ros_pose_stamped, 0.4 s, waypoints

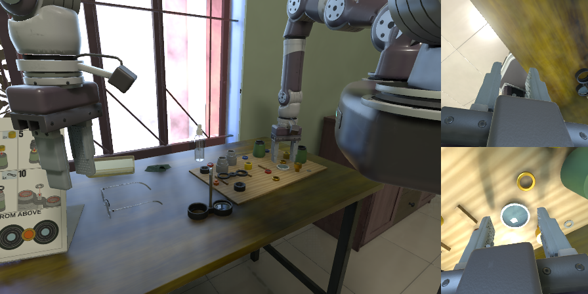R 325 -390 46, -1 1 -100, -77 -64 0, 62. L 466 291 226, 0 0 -100, 25 -97 0, 36. Base. Camera 133 481 382, 44 -84 -33, -88 -47 3
right_pose: {position: {x: 0.3253, y: -0.3895, z: 0.0459}, orientation: {x: -0.905, y: 0.426, z: 0.004, w: 0.002}}
right_gripper: {position: 0.0617}
left_pose: {position: {x: 0.4661, y: 0.2915, z: 0.2260}, orientation: {x: 0.992, y: 0.128, z: -0.001, w: 0.002}}
left_gripper: {position: 0.0361}
base: {forward: 0.0000, left: 0.0000, turn_left: 0.000}

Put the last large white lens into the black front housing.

right_pose: {position: {x: 0.3257, y: -0.3897, z: 0.0244}, orientation: {x: -0.905, y: 0.426, z: 0.003, w: 0.000}}
left_pose: {position: {x: 0.4658, y: 0.2917, z: 0.2260}, orientation: {x: 0.992, y: 0.128, z: -0.001, w: 0.002}}
base: {forward: 0.0000, left: -0.0001, turn_left: 0.000}
